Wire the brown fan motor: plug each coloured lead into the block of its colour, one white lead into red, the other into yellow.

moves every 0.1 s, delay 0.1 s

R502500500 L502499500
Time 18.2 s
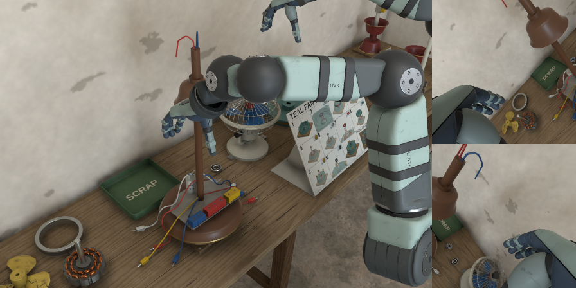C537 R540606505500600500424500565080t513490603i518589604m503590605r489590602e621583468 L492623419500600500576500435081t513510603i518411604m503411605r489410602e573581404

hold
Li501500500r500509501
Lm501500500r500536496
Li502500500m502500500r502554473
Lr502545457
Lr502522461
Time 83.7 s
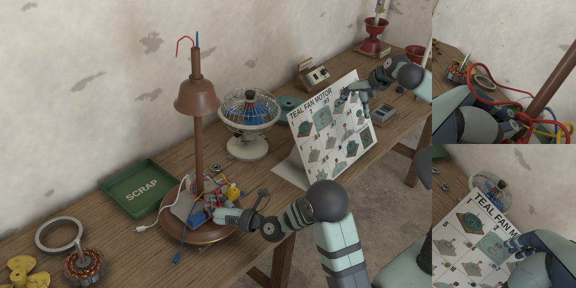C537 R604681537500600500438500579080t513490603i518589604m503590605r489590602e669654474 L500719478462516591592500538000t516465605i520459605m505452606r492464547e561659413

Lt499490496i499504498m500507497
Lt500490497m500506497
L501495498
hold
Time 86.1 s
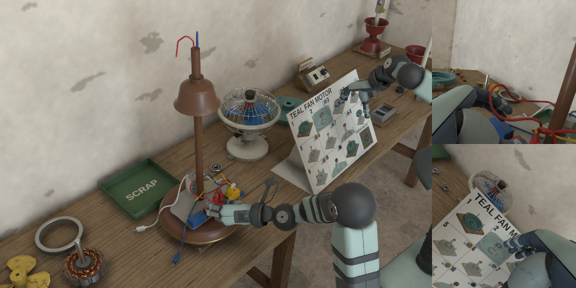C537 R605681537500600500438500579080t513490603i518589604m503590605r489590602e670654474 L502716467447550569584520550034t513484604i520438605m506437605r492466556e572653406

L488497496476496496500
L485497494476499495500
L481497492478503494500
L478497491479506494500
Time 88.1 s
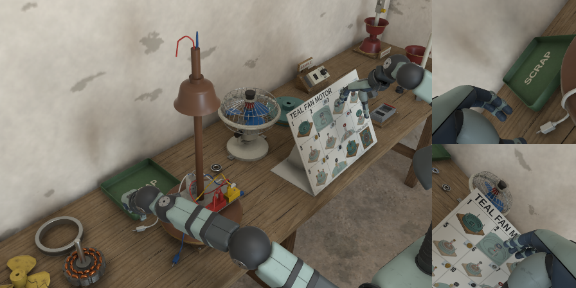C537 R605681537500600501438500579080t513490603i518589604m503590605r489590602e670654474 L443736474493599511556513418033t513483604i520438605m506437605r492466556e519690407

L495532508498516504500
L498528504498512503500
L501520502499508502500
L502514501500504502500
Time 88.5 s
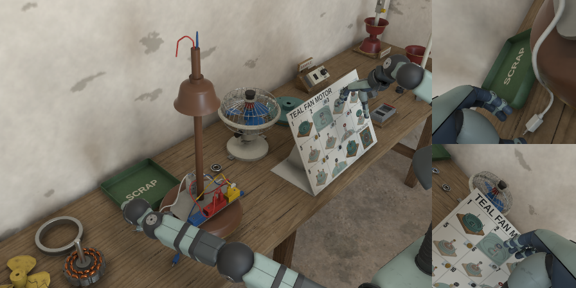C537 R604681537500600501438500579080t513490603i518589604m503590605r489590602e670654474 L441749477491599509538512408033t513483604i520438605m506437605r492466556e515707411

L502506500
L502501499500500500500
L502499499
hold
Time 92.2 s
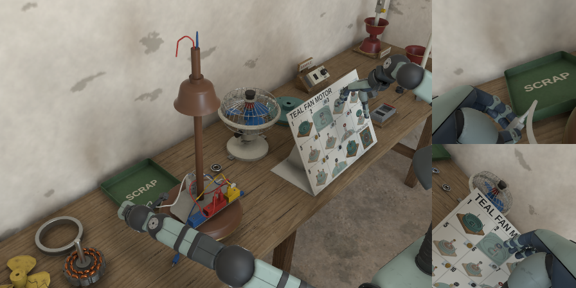C537 R604681537500600500438500579080t513490603i518589604m503590605r489590602e670654474 L443741480519584551591505458007t513471604i520452605m505451605r492465547e515695399

L506488495510478486500
L507488494510478486500
L507488493510478487500
L508488492509478488500
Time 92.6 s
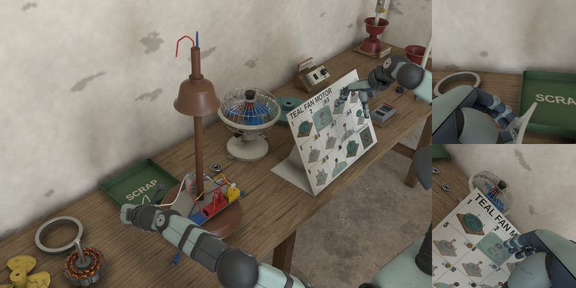C537 R605681537500600500438500579080t513490603i518589604m503590605r489590602e670654474 L445736478514570570599489491007t513471604i520452605m505451605r492464547e516689392

L509488491509477488500
L510488489509477489500
L512487485509476490500
L514488480509476492500
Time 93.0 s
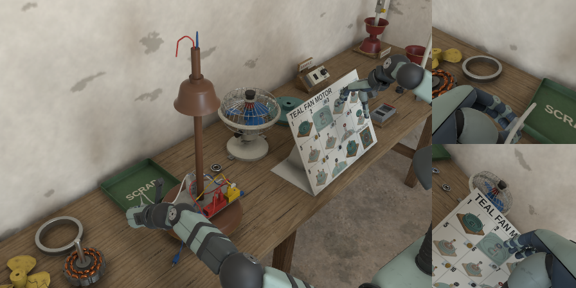C537 R605681537500600500438500579080t513490603i518589604m503590605r489590602e670654474 L448731474497557582593472523007t513471604i520452605m505451605r492464547e518684385

L517488474510477495500e503494478
L520489467509479499500e502497471
L525490463508483503500e504498467
L531492462508488507500
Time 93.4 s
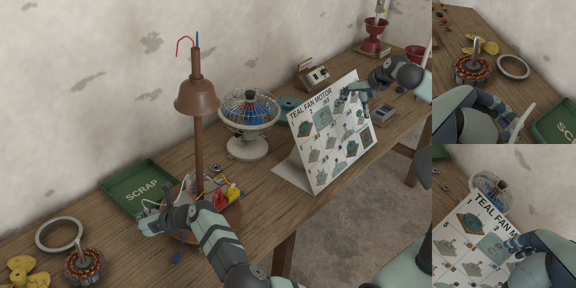C537 R605680537500600500438500579080t513490603i518589604m503590605r489590602e670654474 L456726462471545584580463547007t513471604i520452605m505451605r492464547e520682372

L538494465507492510500
L545496473506497512500e500509474
L549497485505501514500e499506487
L550497497504504515500e505489507
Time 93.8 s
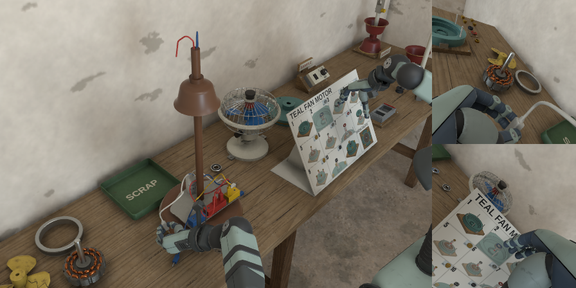C537 R605680536500600501438500579080t513490603i518589604m503590605r489590602e670654474 L473723449458530585581471551007t513471604i520452605m505451605r492464547e521685361

L547497508504507515500e513472526
L543497516504508515500
L535497521504508513500e522465555
L525497525504509511500e528472557
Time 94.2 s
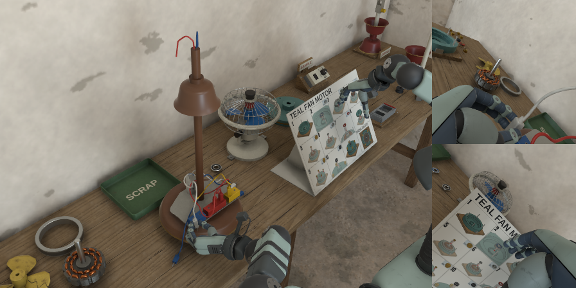C537 R605681537500600500438500579080t513490603i518589604m503590605r489590602e670654474 L493720454462516591591489540007t513471604i520452605m505451605r492464547e529671378

L516498526504508509500e524483549
L507497524503506507500
L501497522502504504500
L498498517
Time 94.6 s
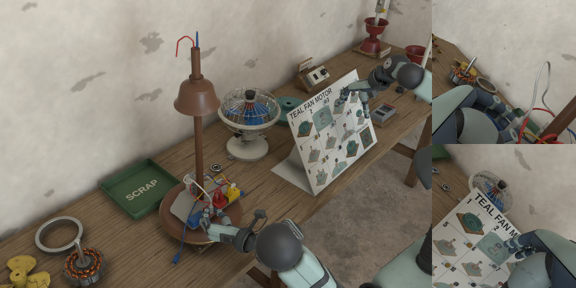C537 R605681537500600500438500579080t513490603i518589604m503590605r489590602e670654474 L498719465470507595595499530007t513471604i520452605m505451605r492464547e533667392

L498498513
L499498508500500501500
L500499504
hold
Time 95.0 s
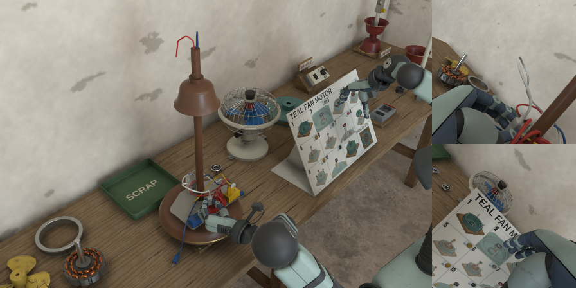C537 R605681537500600500438500579080t513490603i518589604m503590605r489590602e670654474 L497719471471506595596500529007t513471604i520452605m505451605r492464547e533668394

hold
hold
hold
L500499500
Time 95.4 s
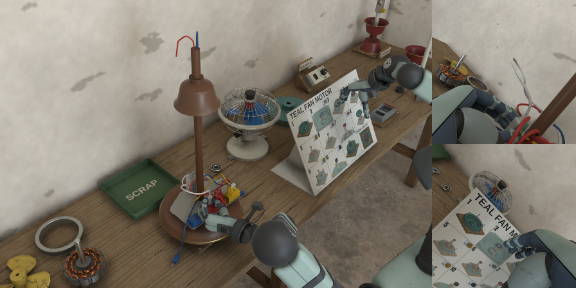C537 R605681537500600500438500579080t513490603i518589604m503590605r489590602e670654474 L497719471471506595596500529007t513471604i520452605m505451605r492464547e533668394

hold
hold
hold
L500500499500500499500
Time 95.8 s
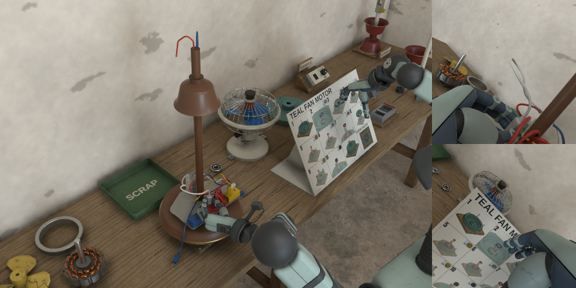C537 R605681537500600500438500579080t513490603i518589604m503590605r489590602e670654474 L497719471471506595596500529007t513471604i520452605m505451605r492464547e533668394

L500501498501500498500
L500502498501500498500
L500503499500500498500
L501503500
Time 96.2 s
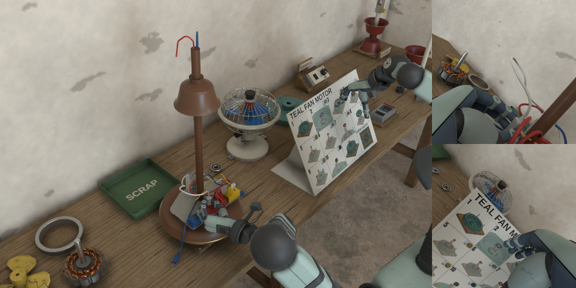C537 R605681537500600500438500579080t513490603i518589604m503590605r489590602e670654474 L496720471471506595596497529007t513471604i520452605m505451605r492464547e532669392

L501503500
L501503500
L500503499
L500502499
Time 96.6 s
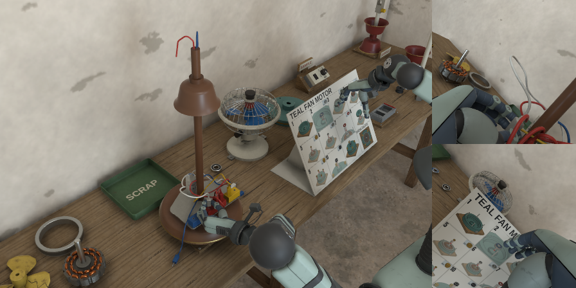C537 R605681537500600500438500579080t513490603i518589604m503590605r489590602e670654474 L496721471471506595596497529007t513471604i520452605m505451605r492464547e531669394

hold
hold
L501502499
L502505499
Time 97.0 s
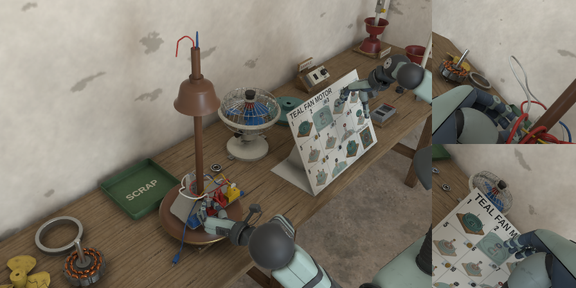C537 R605681537500600500438500579080t513490603i518589604m503590605r489590602e670654474 L496722471471506595596497529007t513471604i520452605m505451605r492464547e531669394

L502506500
L502507500
hold
hold
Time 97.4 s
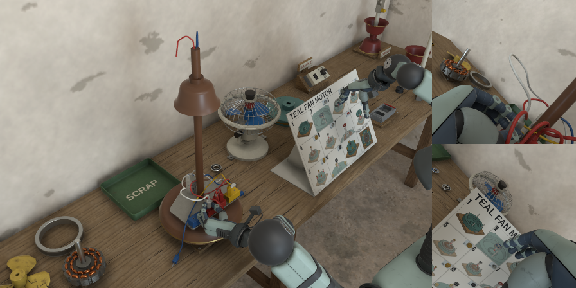C537 R605680536500600501438500579080t513490603i518589604m503590605r489590602e670654474 L496723471471506595596497529007t514471604i520452606m505451605r492464547e531670397

hold
L501502500t500486495i498508497r500500501
L501501499t500493498i499503498m500503498r500501504
L501500499t499501500i500497500m500497500r500502507
L500497500t499504501i500495500m500496500r500501506
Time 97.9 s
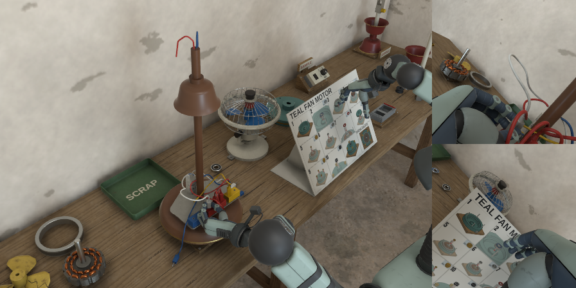C537 R605681537500600500438500579080t513490603i518589604m503590605r489590602e670654474 L496723471471506595596497529008t514471604i520451605m506450605r492465549e531670396

L499487502494500500500t499505500i499495500m499496500r500500505
L499479504490500500500t499504500r500500503
L502484502493501501500i500499500m500499500
Lt499500500
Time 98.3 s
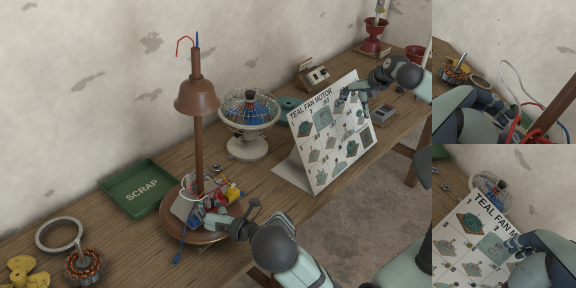C537 R605680536500600501438500579080t513490603i518589604m503590605r489590602e670654474 L496718472471515595596500529017t513476604i520446605m505446605r492466555e533667388

L500499500t500499500
hold
hold
hold
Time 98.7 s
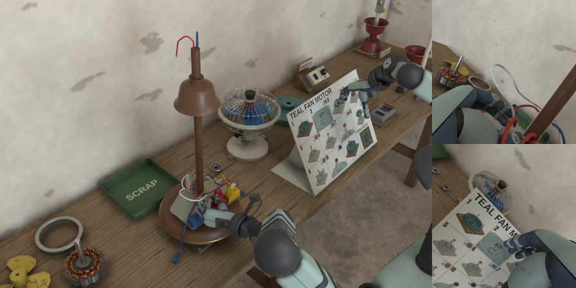C537 R605681537500600500438500579080t513490603i518589604m503590605r489590602e670654474 L496717472471516594596500529017t512475604i520446605m505446605r492466556e533667388

Lt500498500i500503500m500502500
Lt500496500i500505500m500505500
L501500500i500505500
Lt500496500i500506500m500505500
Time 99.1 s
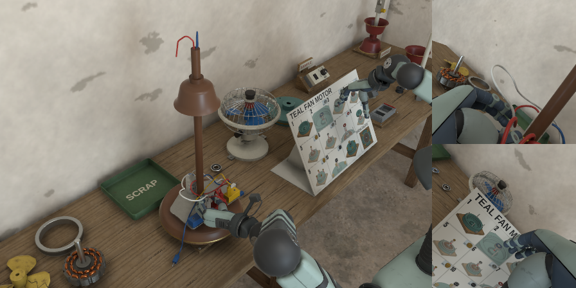C537 R605681537500600500438500579080t513490603i518589604m503590605r489590602e670654474 L496717472471516595596500529011t512473604i520449605m505449605r492466556e533667388

Lt500497500i500506500m500505500
Lt500497500i500506500m500499500
Lt500496500i500506499m500499500
Lt500501500i499507499
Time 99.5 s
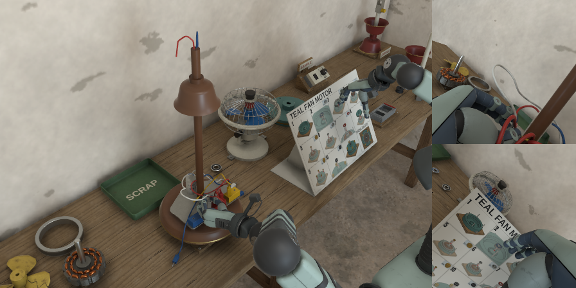C537 R605681537500600500438500579080t513490603i518589604m503590605r489590602e670654474 L496717472471516595596500529005t513470604i521455606m506451606r492466556e533667388

Lt500499500i499505499m500501500
Lt501493498i498504499m500505499r500500499
Lt501487496i498505498m499506498r500500497
Li498506498m499506498
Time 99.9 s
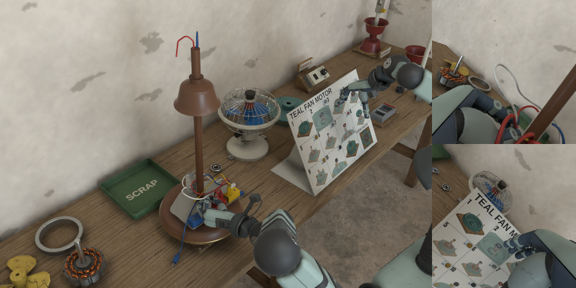C537 R605681537500600500438500579080t513490603i518589604m503590605r489590602e670654474 L496717472471516595596500529002t512470605i520458606m506452605r492466555e533667388

Lt501489497
L501500499r500500498
L501501499r500500498
L501502499t501488496m500506497r500500498
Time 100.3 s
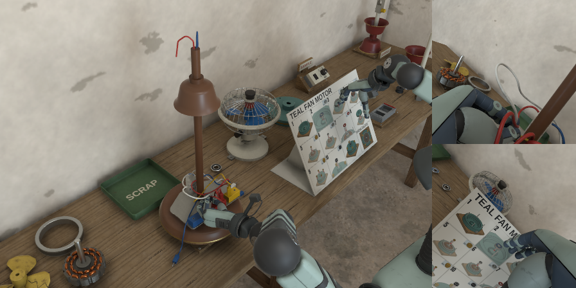C537 R605681537500600500438500579080t513490603i518589604m503590605r489590602e670654474 L496717472471516595596501529001t513468605i520458605m505452606r492466552e533667388

L500504500t501487495i498507497m500507497r500500498
L500508500t501485495m500508497r500500498
L500511500t501484494i497509496m500508496r500500498
L500513500t501483493m499509495r500499498
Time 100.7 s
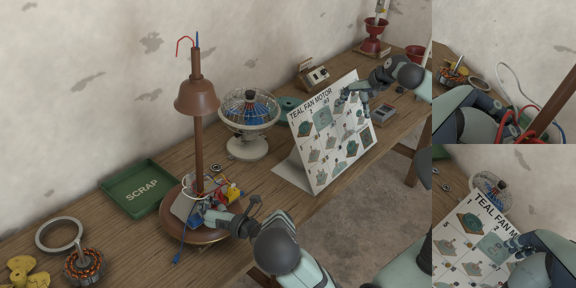C537 R605680536500600501438499579080t513490603i518589604m503590605r489590602e670654474 L496719473471515595596501529000t514467604i521458606m506452606r492466549e533667390

L499514500t500483493m499510495
L499514499
L499515498r500499499
L499515498
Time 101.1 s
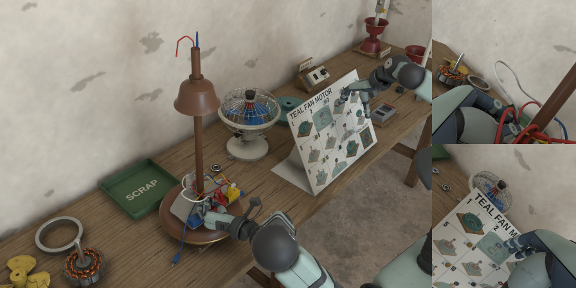C537 R605680536500600501438499579080t513490603i518589604m503590605r489590602e669654474 L496720473471513595596501529000t516466604i522458606m506451606r492465548e532668392

hold
hold
hold
L500501499t498485494m498510496r500499499
L500490499t498488495i496508497m498508496
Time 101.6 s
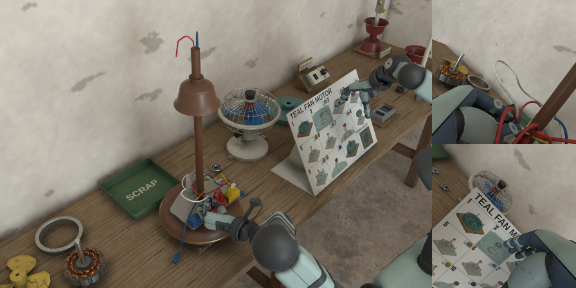C537 R605681537500600500438499579080t513490603i518589604m503590605r489590602e669654474 L496720473471514595596501529000t516466604i522457606m506451606r492464547e533668391

L501490499t498489496
L502492499t499492497i497506498m500506498
Lm500505498
Lr500500501
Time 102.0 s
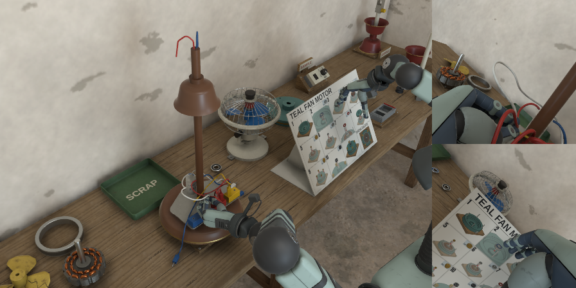C537 R604681537500600500438500579080t513490603i518589604m503590605r489590602e670654474 L496718473471516594596500529000t511467604i520459605m505452606r492463546e534667389

hold
Lt503494498i499503499m500504498r500501501
L502497498t503496499i500502499r500501502
L502496498r500501502
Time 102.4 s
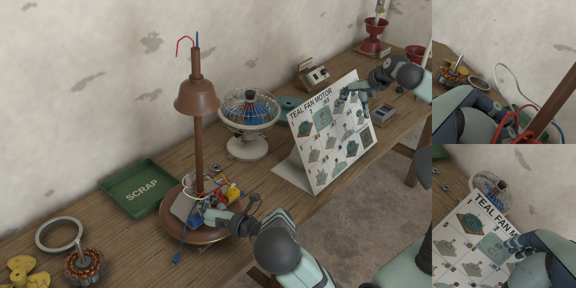C537 R604681537500600500438500579080t513490603i518589604m503590605r489590602e670654474 L496717473471516595596500529000t510467604i519460605m505453605r492464548e534666389

Lr500501502
Lt503495499m500502499r500501502
Lm500502499
Lt503493498i499502499
L502502499t504489496i499504498m500505498r500500499
L501510499t504483494i498506498m500507497r500499498
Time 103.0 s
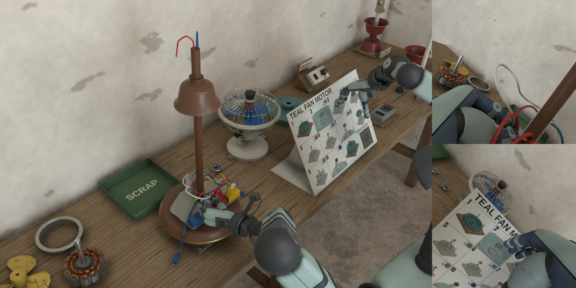C537 R605681537500600500438500579080t513490603i518589604m503590605r489590602e670654474 L496717473471516595596500529000t510467604i519461604m505454605r492465550e534666389

L501513498t504483493i498506497
Lm499508496r500499498
Lt503484494i497508497
hold
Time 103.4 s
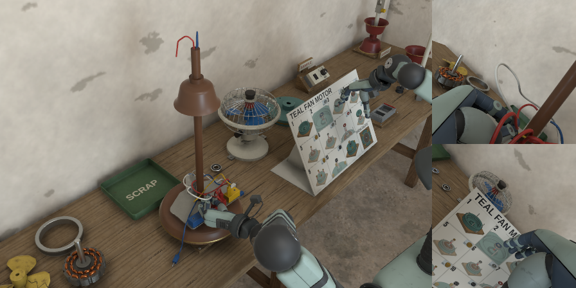C537 R605681537500600500438499579080t513490603i518589604m503590605r489590602e670654474 L496718473471514595596501529000t511464604i520460605m507454605r492464548e533667391

Lt503485494
L500510498
Lt503484493
L500509498t503485494m498509496
L500503498t502494497i499500499m498503498r500500501
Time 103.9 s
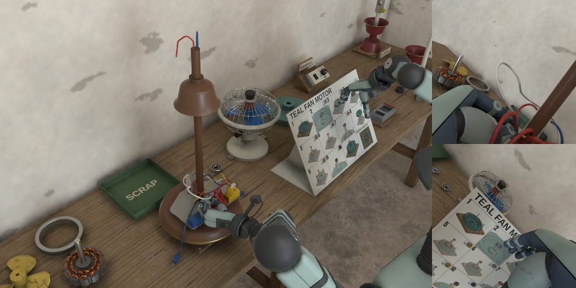C537 R605681537500600500438500579080t513490603i518589604m503590605r489590602e669654474 L496718473471514595596501529000t512464604i520460605m507454605r492464548e533667391

L501498498t501509500i501488501m499492500r500502505
L502497494t501519501i501477502m500485500r500502507
L504497488498499500500t501520500i500480500m500484500r500502506
L507496484496498501500t500514500i499487499m499489500r500500504
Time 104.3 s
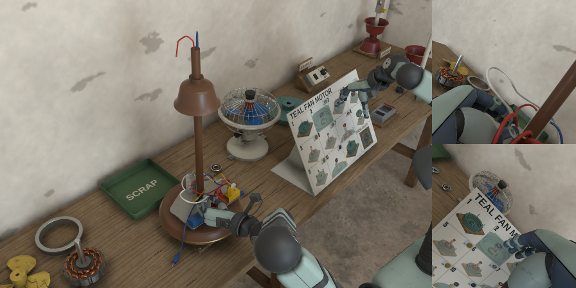C537 R604681537500600500438500579080t513490603i518589604m503590605r489590602e670654474 L496717472471516594596501529017t512475604i521446606m506444605r492466553e535666388

L510496485493498502500t500506500i499495499m499496500
L515496487488498503500
L520497490484497504500
L527497500480497505500
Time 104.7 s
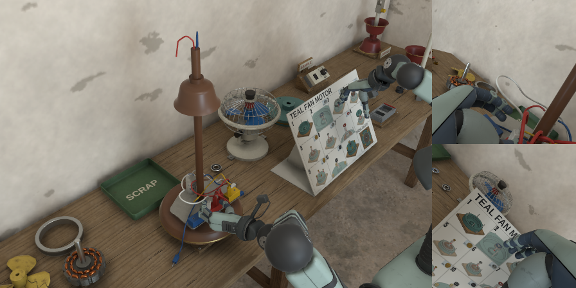C537 R605681537500600500438500579080t513490603i518589604m503590605r489590602e670654474 L502716466468528590595508531034t512484604i520437605m505437605r492466556e544659389

L533498510476499505500
L537499520475501504500
L537499528476503502500
L534501537477506500500e518500524
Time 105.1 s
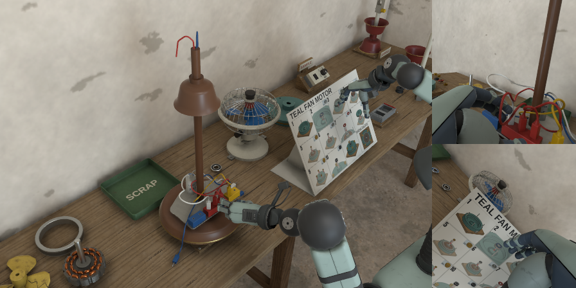C537 R605681537500600500438500579080t513490603i518589604m503590605r489590602e670654474 L516716472465556575594524526034t512484605i520437605m505437605r492466556e559654398

L528503542478509499500
L520505546479511498500i500501500
L513507548481513497500
L507511550482516497500m501507499
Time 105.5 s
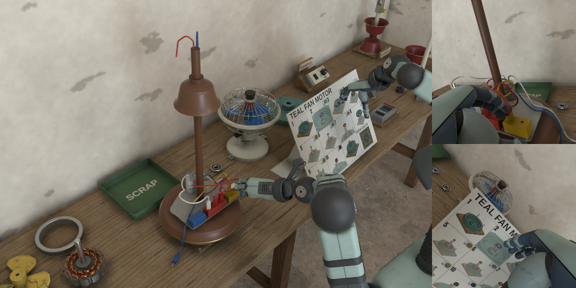C537 R604681536500600501438500579080t513490603i518589604m503590605r489590602e669654474 L525719490475579556596527505042t512484605i520432606m504428606r492466556e562657410

L506515551483520497500t500499500i500510499m502515499
L506523556483524496500i501514499m505519500
L502503507500499500500t500506500i502507499m511514502 B500500500
L502504506503499500500m513513502 B501500500
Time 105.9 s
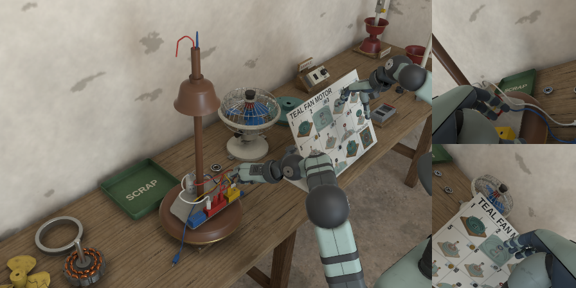C537 R605679533500600502438498578080t513490603i518589604m503590605r489590602e669654474 L522719496480590539596525491041t512484605i518433606m494427603r492466556e562661417

Li503503499m514514501
Li503502500m512516500
Li502502500m509516499
Li501501500m508515499
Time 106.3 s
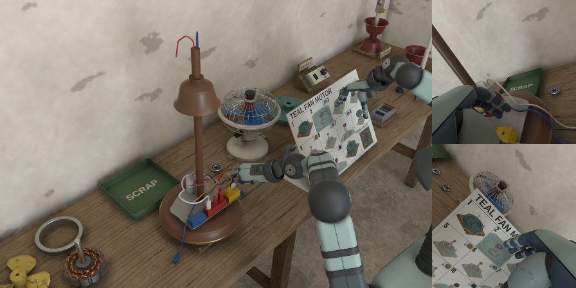C537 R604680536500600501438500578080t513490603i518589604m503590605r489590602e669654475 L521720496478589539596526496046t512490605i521434605m503429605r492466556e562660416

R502501502 L506503509
L505503508i499499500m506514498
L505503507i499498500
Li499497500
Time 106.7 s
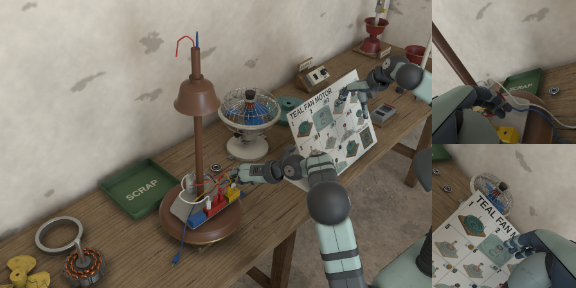C537 R604680536500600501438499578080t513490603i518589604m503590605r489590602e669654474 L521719495479589540597525495044t512490605i521434605m507433606r492466556e561659415

L505502506m504511498
Li499496500m503510498
Li498496500
Li498495500m503509498
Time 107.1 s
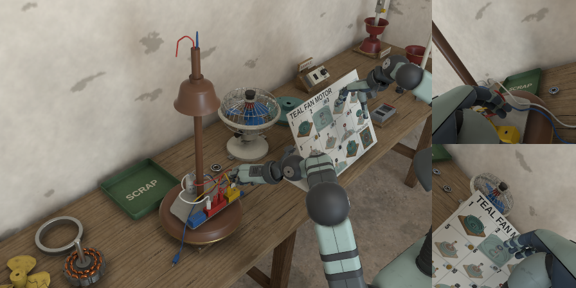C537 R603680536500600501438500578080t513490603i518589604m503590605r489590602e669654474 L521720495479589540597525494045t512490605i520433605m507432605r492466556e561659414

hold
Li499495500m503508498
Lt500501500i499494500
L504501505t500504500i499490500m503504499
L502500502t500508500i498486500m504500500
L500498498t500510500i498482499m504495500
L498496495t501511500i498481497m504490500
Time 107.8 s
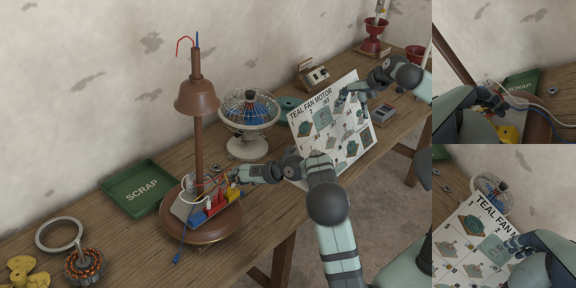C537 R604680536500600501438500578080t513490603i518589604m503590605r489590602e669654474 L521719495480589540597525493056t512495605i519423606m507430605r492466556e560659412

L498493493501502500500t501512499i499485496m505484500
L498491491t500510499i501495499m505481500
L498491490i501502501m503483499
L499490490t500503499m501486497
